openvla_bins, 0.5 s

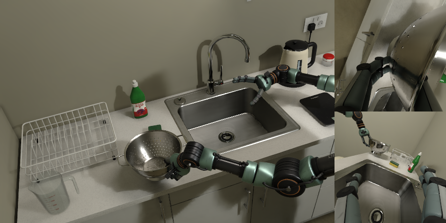R 374 -98 1614, -89 40 -23, -46 -80 39, 126, tips 0 -75 146, 12 74 147, -12 74 147. L 13 241 1339, -32 40 86, -63 -77 12, 0, tips 0 9 145, 12 -5 146, -12 -5 146. Camera 2021, -10 -77 -62

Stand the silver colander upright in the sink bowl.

128 128 128 128 128 128 255 128 128 128 128 128 128 128 128 128 126 109 112 135 122 133 0 128 128 128 128 128 128 128 128 128
